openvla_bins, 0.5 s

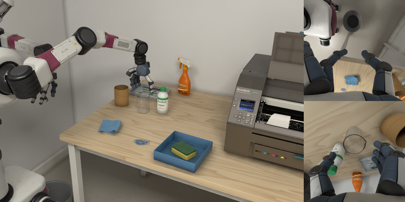R -45 -71 1761, 9 86 51, -72 -30 63, 96, tips 0 -58 145, 23 55 147, 0 56 147, -23 55 147. L -522 -24 1672, -2 91 41, 31 -39 87, 36, tips 0 28 145, 23 -103 129, 0 -26 147, -23 -102 129. Camera 807, 2 -91 -42

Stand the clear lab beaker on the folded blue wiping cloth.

125 165 144 128 128 128 193 128 128 128 128 128 128 128 128 128 128 128 128 128 128 128 128 128 128 73 128 128 128 128 128 128 128 128 128 128 128 128
